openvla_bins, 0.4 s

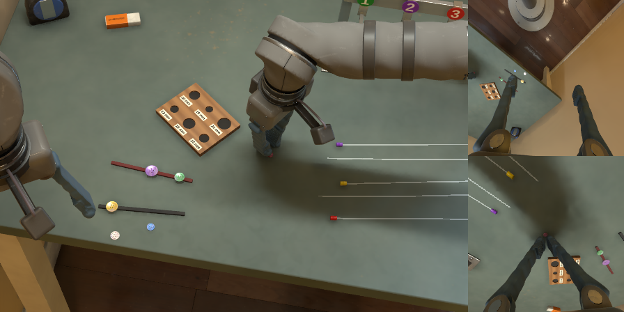R 53 -23 1252, -10 47 88, -67 62 -41, 4. L -238 78 896, -3 52 85, -92 33 -23, 124. Camera 1082, 3 -52 -85

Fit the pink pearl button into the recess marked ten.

129 138 143 128 129 130 15 128 128 128 128 128 128 255
